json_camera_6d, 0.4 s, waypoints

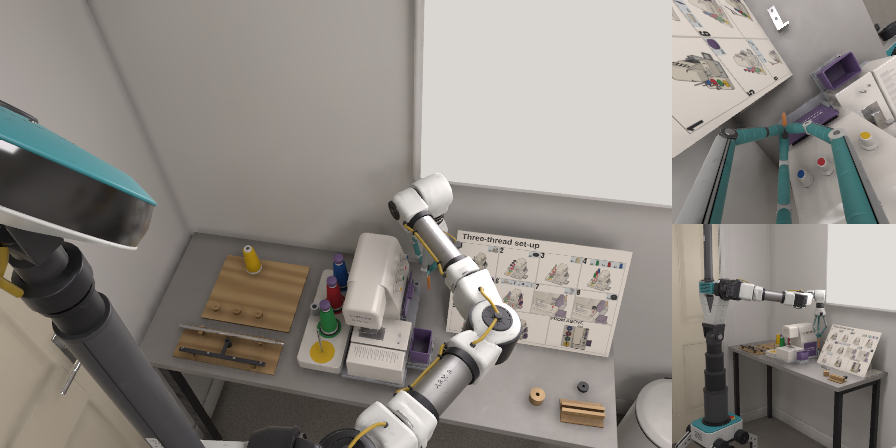R 244 118 1621, 9 65 76, -98 20 -6, 4, tips 0 -7 199, 8 5 199, -8 4 199. Base. Camera 2281, -9 -63 -77
{"arm": {"position": [0.244, 0.118, 1.621], "rotation": [0.186, 0.737, -0.649, -0.979, 0.198, -0.056], "gripper": 0.004, "thumb": [0.000, -0.007, 0.199], "index": [0.008, 0.005, 0.199], "middle": [-0.008, 0.004, 0.199]}, "base": [0.000, 0.000, 0.000]}

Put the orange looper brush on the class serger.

{"arm": {"position": [0.221, 0.106, 1.668], "rotation": [0.168, 0.748, -0.641, -0.981, 0.188, -0.039], "gripper": 0.000, "thumb": [0.000, -0.001, 0.197], "index": [0.000, -0.001, 0.196], "middle": [0.000, 0.000, 0.196]}, "base": [0.000, 0.001, 0.000]}
